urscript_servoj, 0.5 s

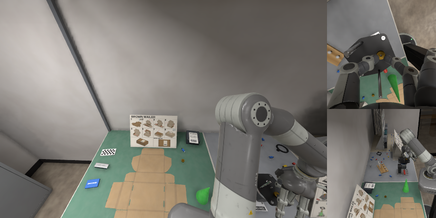R joints -19 37 -78 122 21 64 96, 346 -318 249, -9 -7 -99, -97 23 7, 11, tips 0 -18 175, 30 117 164, 0 16 177, -30 119 162. Torso joints 841. Base. Camera 24 182 902, 75 22 -62, 28 -96 0
servoj([-0.3366, 0.6529, -1.3615, 2.1350, 0.3615, 1.1138, 1.6786])
rq_move(237)
set_thumb([0.000, -0.018, 0.175])
set_index([0.030, 0.117, 0.164])
set_middle([0.000, 0.016, 0.177])
set_ring([-0.030, 0.119, 0.162])
set_torso([0.841])
set_base([0.000, 0.000, 0.0000])

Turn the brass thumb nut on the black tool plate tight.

servoj([-0.0580, 0.4688, -1.0081, 2.0475, 0.0592, 1.1329, 0.8144])
rq_move(228)
set_thumb([0.000, -0.021, 0.176])
set_index([0.030, 0.125, 0.156])
set_middle([0.000, 0.018, 0.178])
set_ring([-0.030, 0.125, 0.157])
set_base([0.000, 0.000, -0.0001])
